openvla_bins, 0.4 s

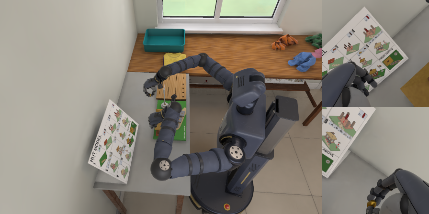R -72 -84 1365, 3 64 77, -99 -9 11, 6, tips 15 34 124, 24 55 125, 7 55 126, -10 43 56, -22 42 51. L -25 105 1187, 3 64 77, 98 14 -16, 27, tips 14 -17 124, 15 -76 126, 6 -43 74, -10 -40 66, -21 -40 59. Base. Camera 1187, -4 -64 -77

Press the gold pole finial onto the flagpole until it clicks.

185 89 122 126 111 107 0 128 128 128 128 128 128 128 128 128 128 128 128 128 128 128 128 128 128 128 128 128 73 128 128 128 128 128 128 128 128 128 128 128 128 128 128 128 128 128 128
